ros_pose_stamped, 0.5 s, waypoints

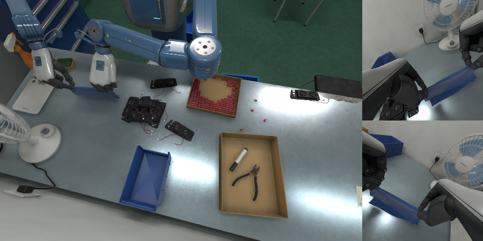R 611 -322 118, -4 17 -98, 99 13 -2, 0, tips 20 56 176, 23 75 177, 9 64 89, -15 62 79, -32 60 72. L 589 -132 118, 0 -16 -99, -99 -11 2, 0, tips 22 -58 174, 23 -77 176, 9 -64 89, -14 -61 79, -31 -59 72. Camera 964 367 830, -36 -10 -93, -22 98 -2
right_pose: {position: {x: 0.6111, y: -0.3219, z: 0.1177}, orientation: {x: -0.659, y: -0.747, z: -0.052, w: 0.072}}
right_gripper: {position: 0.0000}
right_thumb: {thumb_x: 0.0203, thumb_y: 0.0564, thumb_z: 0.1759}
right_index: {index_x: 0.0234, index_y: 0.0749, index_z: 0.1772}
right_middle: {middle_x: 0.0089, middle_y: 0.0643, middle_z: 0.0886}
right_ring: {ring_x: -0.0146, ring_y: 0.0618, ring_z: 0.0786}
right_little: {little_x: -0.0319, little_y: 0.0596, little_z: 0.0716}
left_pose: {position: {x: 0.5888, y: -0.1319, z: 0.1179}, orientation: {x: 0.743, y: -0.665, z: 0.054, w: 0.062}}
left_gripper: {position: 0.0000}
left_thumb: {thumb_x: 0.0225, thumb_y: -0.0578, thumb_z: 0.1740}
left_index: {index_x: 0.0234, index_y: -0.0773, index_z: 0.1756}
left_middle: {middle_x: 0.0095, middle_y: -0.0642, middle_z: 0.0892}
left_ring: {ring_x: -0.0142, ring_y: -0.0609, ring_z: 0.0793}
left_little: {little_x: -0.0311, little_y: -0.0591, little_z: 0.0719}

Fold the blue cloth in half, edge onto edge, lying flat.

right_pose: {position: {x: 0.6707, y: -0.3136, z: 0.0627}, orientation: {x: -0.662, y: -0.744, z: -0.054, w: 0.068}}
right_thumb: {thumb_x: 0.0262, thumb_y: 0.0976, thumb_z: 0.1569}
right_index: {index_x: 0.0313, index_y: 0.0367, index_z: 0.1567}
right_middle: {middle_x: 0.0086, middle_y: 0.0642, middle_z: 0.0881}
right_ring: {ring_x: -0.0148, ring_y: 0.0621, ring_z: 0.0775}
right_little: {little_x: -0.0311, little_y: 0.0597, little_z: 0.0715}
left_pose: {position: {x: 0.6484, y: -0.1236, z: 0.0629}, orientation: {x: 0.748, y: -0.658, z: 0.059, w: 0.064}}
left_thumb: {thumb_x: 0.0265, thumb_y: -0.0916, thumb_z: 0.1579}
left_index: {index_x: 0.0304, index_y: -0.0441, index_z: 0.1586}
left_middle: {middle_x: 0.0094, middle_y: -0.0643, middle_z: 0.0892}
left_ring: {ring_x: -0.0148, ring_y: -0.0608, ring_z: 0.0795}
left_little: {little_x: -0.0300, little_y: -0.0582, little_z: 0.0735}
